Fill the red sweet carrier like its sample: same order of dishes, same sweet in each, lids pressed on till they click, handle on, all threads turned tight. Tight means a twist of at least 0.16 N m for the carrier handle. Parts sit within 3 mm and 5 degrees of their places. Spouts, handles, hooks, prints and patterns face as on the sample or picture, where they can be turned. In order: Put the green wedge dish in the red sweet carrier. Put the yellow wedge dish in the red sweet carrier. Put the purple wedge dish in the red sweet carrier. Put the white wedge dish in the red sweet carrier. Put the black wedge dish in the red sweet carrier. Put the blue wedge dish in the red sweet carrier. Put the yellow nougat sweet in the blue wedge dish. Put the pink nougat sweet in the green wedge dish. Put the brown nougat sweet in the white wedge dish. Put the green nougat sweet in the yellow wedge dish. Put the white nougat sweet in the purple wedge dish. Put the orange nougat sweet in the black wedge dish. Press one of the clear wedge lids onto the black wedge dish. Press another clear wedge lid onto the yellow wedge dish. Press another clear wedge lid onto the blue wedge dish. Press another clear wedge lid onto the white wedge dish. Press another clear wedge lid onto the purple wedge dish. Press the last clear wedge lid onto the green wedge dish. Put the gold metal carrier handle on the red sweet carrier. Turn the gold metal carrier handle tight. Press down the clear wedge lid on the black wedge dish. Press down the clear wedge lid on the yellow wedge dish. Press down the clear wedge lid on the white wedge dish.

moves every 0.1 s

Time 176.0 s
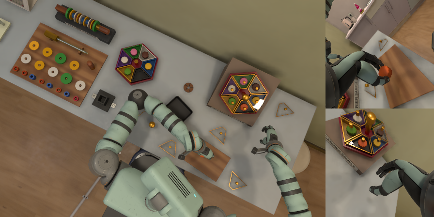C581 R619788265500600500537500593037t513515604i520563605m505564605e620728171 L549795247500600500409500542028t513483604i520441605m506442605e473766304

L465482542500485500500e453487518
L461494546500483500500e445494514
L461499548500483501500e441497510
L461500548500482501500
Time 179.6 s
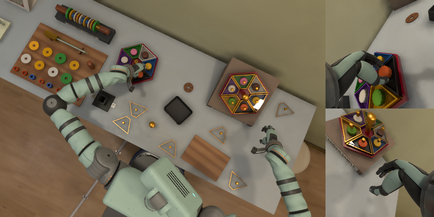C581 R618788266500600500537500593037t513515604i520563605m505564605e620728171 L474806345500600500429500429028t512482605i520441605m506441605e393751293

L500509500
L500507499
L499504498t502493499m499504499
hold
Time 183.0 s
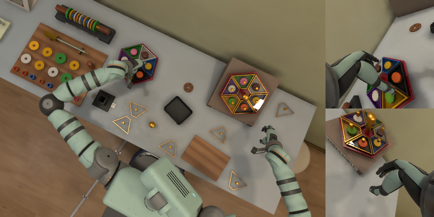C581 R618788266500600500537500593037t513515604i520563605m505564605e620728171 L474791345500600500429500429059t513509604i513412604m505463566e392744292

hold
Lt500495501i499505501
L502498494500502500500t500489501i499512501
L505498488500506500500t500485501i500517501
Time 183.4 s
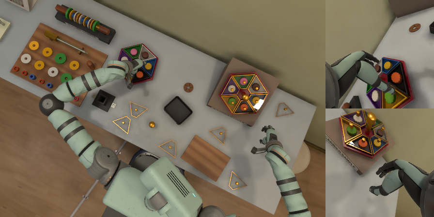C581 R618788266500600500537500593037t513515604i520563605m505564605e620728171 L474791344500600500428500430052t513505604i512417605m505464562e392744292

L509499478501513500500t500487500i500514500
L513499467500520500500t500489500i500513500
L517499459500525500500t500488500i500513500
L519498454500528500500t500487500i500512500
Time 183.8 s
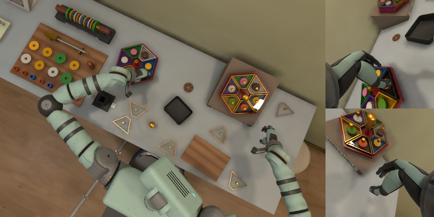C581 R618788266500600500537500593037t513515604i520563605m505564605e620728171 L480791331500600501412500453027t513490605i512435605m506464562e391744291

L520498452499529500500t500490500i500505500
L521499452499530499500t500492500i500504500
L521499452499530499500t500500499i500503500
L520498452499529500500t500501500i500501500
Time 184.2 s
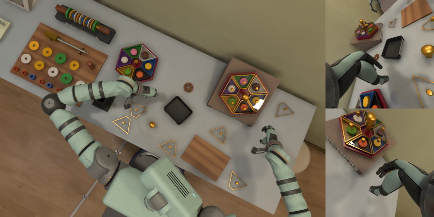C581 R618788266500600500537500593037t513515604i520563605m505564605e620728171 L488791310500600501400500495014t513480605i513442605m506464562e394747294

L520499451499529500500t500499500
L521499451499530500500t500494499i500504499m500500499
L521498451499530500500t500497500i500502500m500499500
L521498451500530499500t500497500i500503500
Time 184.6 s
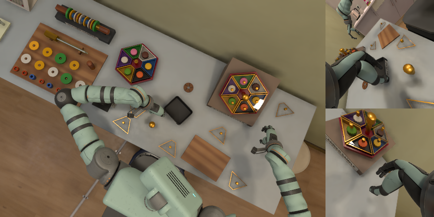C581 R618788266500600500537500593037t513515604i520563605m505564605e620728171 L497791289500600500408500539010t513477604i513445605m506464562e405755301

L520499452500530499500t500501501i500499501
L520499452499530500500
L520499452499529500500t500501500
L520499452500528500500
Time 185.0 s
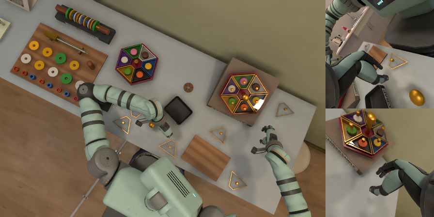C581 R618788266500600500537500593037t513515604i520563605m505564605e620728171 L506791268500600500434500575012t513478605i513444606m506463562e425761309

L517508458500525500500e553519505
L513519466499520500500
L507521479499512499500
L502518492500505499500
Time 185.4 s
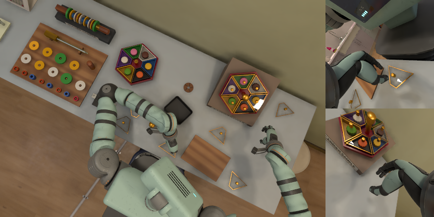C581 R619788265500600500537500593037t513515604i520563605m505564605e620728171 L513798253500600500460500592012t513478604i513444606m506463562e443770309

L499510498
L499503500
hold
hold
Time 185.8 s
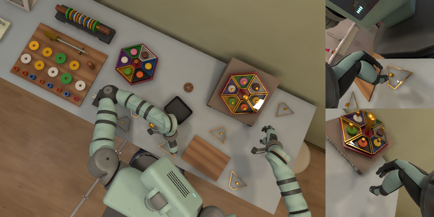C581 R619788265500600500537500593037t513515604i520563605m505564605e620728171 L513801253500600500461500592012t513478604i513444606m506463562e444772308

hold
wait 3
L498499500
hold
hold
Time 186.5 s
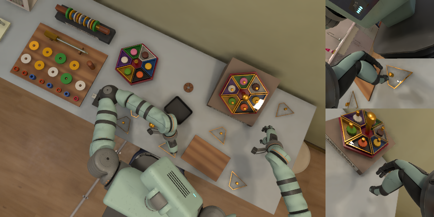C581 R619788265500600500537500593037t513515604i520563605m505564605e620728171 L513801253500600500461500592012t513478604i513444606m506463562e443772308

L498503499
L498509499
L498515498
L499519499500501500500
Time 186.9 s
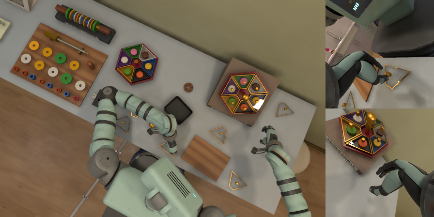C581 R619788265500600500537500593037t513515604i520563605m505564605e620728171 L512805253500600500461500592012t513478604i513444606m506463562e442775307

L499516499
L498511499
L499505499
hold
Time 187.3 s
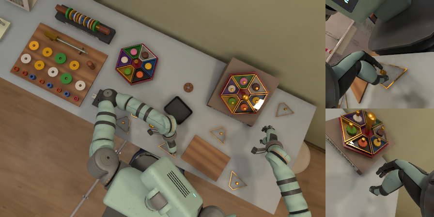C581 R619788265500600500537500593037t513515604i520563605m505564605e620728171 L512811252500600500462500592012t513478604i513444606m506463562e441779306

L499499500
Lt500497500i500504500
Lt500495500i500506500
Lt500495500i500507500
Lt500495500i501507500
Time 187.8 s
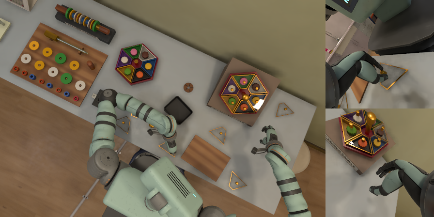C581 R619788265500600500537500593037t513515604i520563605m505564605e620728171 L512811252500600500462500592007t513475605i513447606m506463562e441779306

Lt500501500i501508500
Li501509499
Lt500496499i501506498
Lt501490498i502508497m500500499
